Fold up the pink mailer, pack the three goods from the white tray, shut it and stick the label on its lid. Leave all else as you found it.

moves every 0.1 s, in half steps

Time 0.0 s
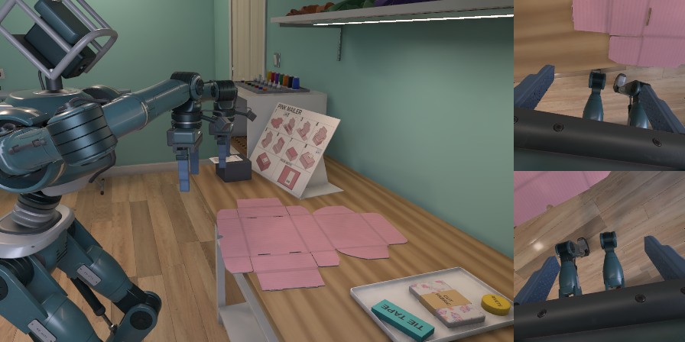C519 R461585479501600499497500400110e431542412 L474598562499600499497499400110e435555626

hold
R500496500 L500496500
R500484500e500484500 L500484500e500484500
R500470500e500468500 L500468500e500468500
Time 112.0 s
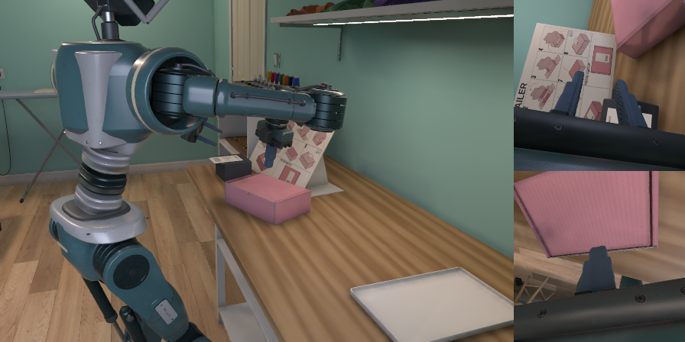C519 R507598554486598516566521428000e535541471 L464592619589532467461591484040e354534623

B500537501
B500537501
B500535500
B501533500
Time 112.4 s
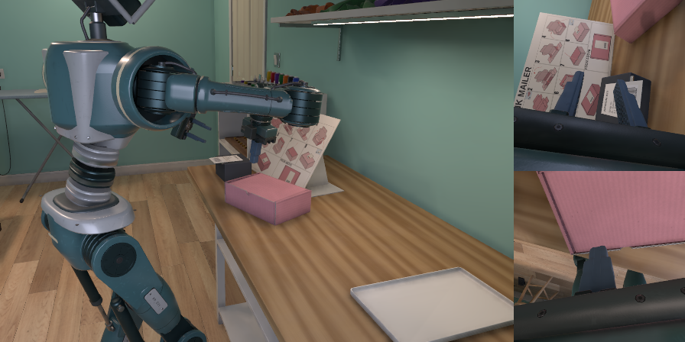C519 R497598564486598515566521428000e524541483 L454592629589532468461591484040e343534634

B501530500
B500526500
B500522500
B500518500
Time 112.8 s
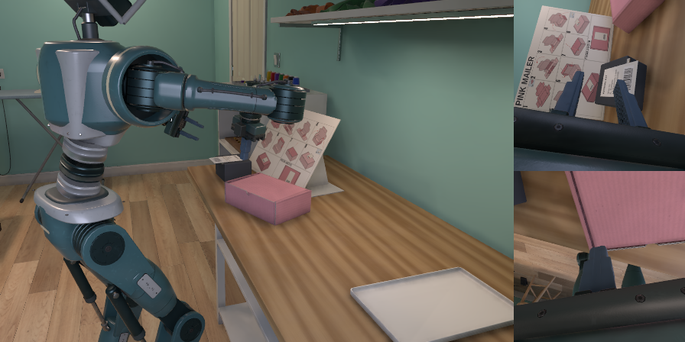C519 R488598573486598516566521428000e516541491 L445592638589532468461591484040e335534643

B500513500
B500507500
hold
hold
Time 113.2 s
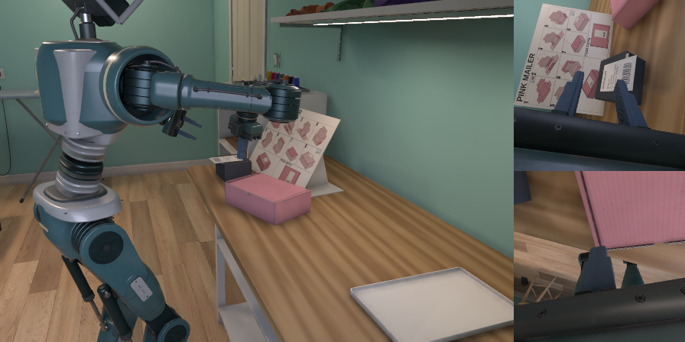C519 R486598574486598516566521428000e513541494 L443592640589532468461591484040e332534645

hold
hold
L507520498
L515540497
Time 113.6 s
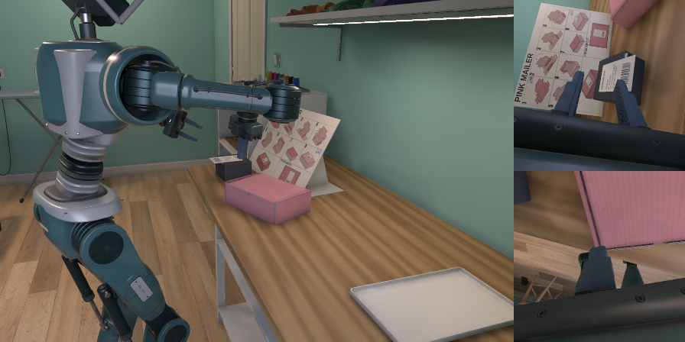C519 R487598574486598516566521428000e513541494 L444595639589533468461591484040e333534645

L522560495
L526570493
L535572490
L541562487
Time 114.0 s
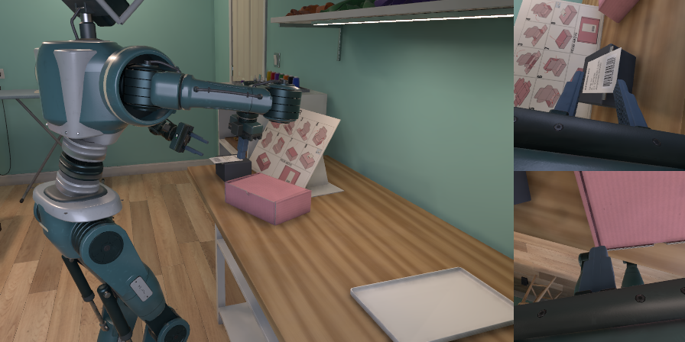C519 R487598574486598516566521428000e513541494 L451609638589532467461591484040e342544647

L543544486
L539524488
L525510492
hold
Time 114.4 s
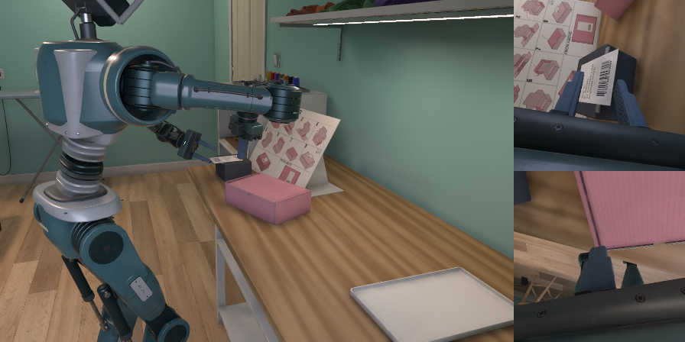C519 R487598574486598516566521428000e513541494 L458614636589532468461591484040e350550646

hold
L497500500500500500460
hold
hold
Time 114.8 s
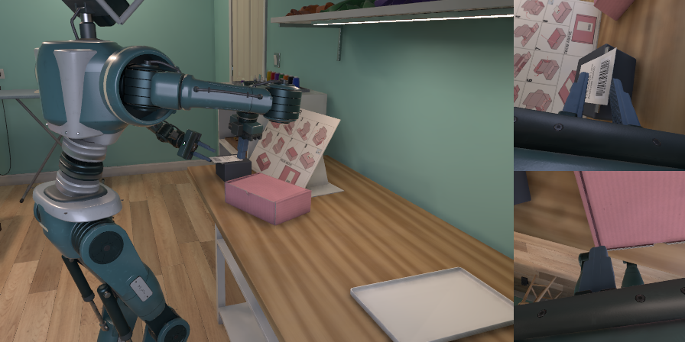C519 R487598574486598516566521428000e513541494 L458614636589532468461591484024e349550646

hold
hold
hold
hold
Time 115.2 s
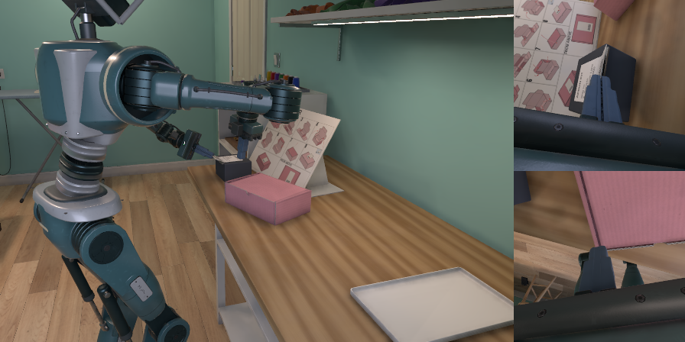C519 R487598574486598516566521428000e513541494 L458614635589532468461591484000e349550646

hold
hold
hold
R519500480 L499470502
R543500458 L498436499e484454507
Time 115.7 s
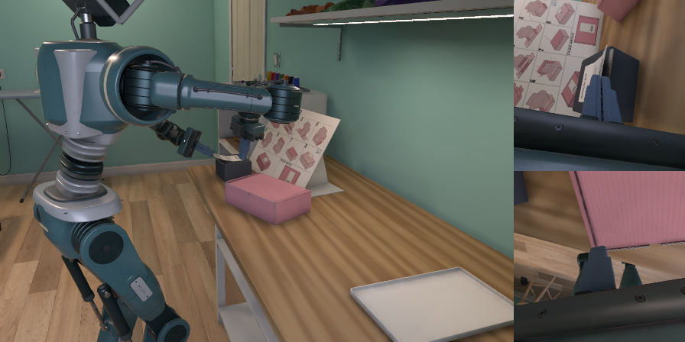C519 R489598572486598515566521428000e513541492 L457610636589532468461591484000e349549647

R563500436 L505412481500498500500e481442508
R576500423 L522406458500494500500
R586500415 L541436425500490500500
R587498413 L556472401501488498500
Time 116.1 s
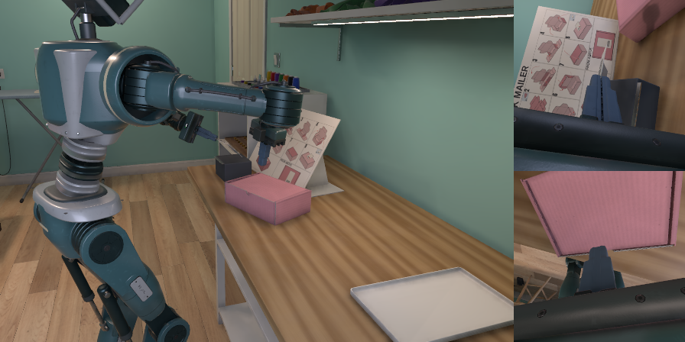C519 R506598555486598516566521428000e512540474 L463594624590533472462591482000e346542648

R584500417 L560496389501488498500
R579500423499498502500 L559502393500486500500
R565500437 L561502395500484500500
R549500453 L561502395500484497500
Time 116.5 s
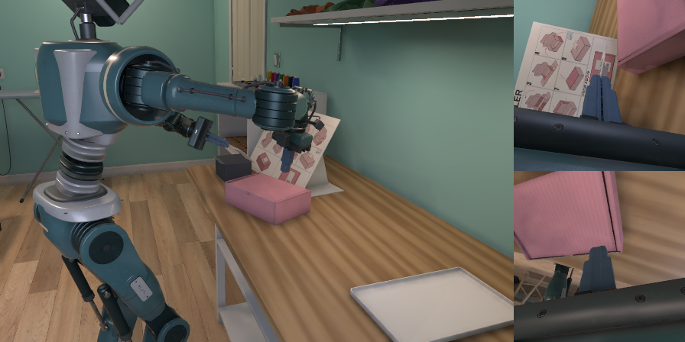C519 R521598540485598515567521428000e508539461 L476595600593533481463591478000e354568640

R527500473 L562500393500484497500e580602431
R509500489 L562502393498484499500e589586423
L563502392500484500500
L562504390500486500500
